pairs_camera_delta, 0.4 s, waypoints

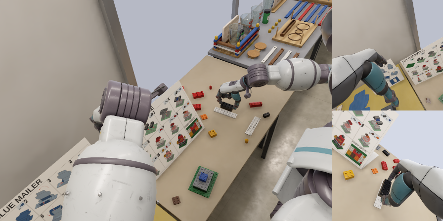R 320 -34 1279, 12 66 74, -82 -36 45, 36, tips 21 19 153, 21 97 154, 9 54 81. L -125 76 694, 12 66 74, 76 41 -50, 119, tips 22 14 152, 30 -130 154, 6 -130 154. Base. Camera 1052, -12 -66 -74

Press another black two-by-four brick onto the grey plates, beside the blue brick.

R: position x=-49 y=+88 z=-73 rotation rx=-1.0 ry=-1.5 rz=-1.7 grip=-15 thumb thumb_x=+2 thumb_y=+20 thumb_z=-3 index index_x=+2 index_y=-19 index_z=-3 middle middle_x=+0 middle_y=+2 middle_z=-3 | L: position x=+0 y=+0 z=+0 | base forward=+0 left=+0 turn_left=+0.0
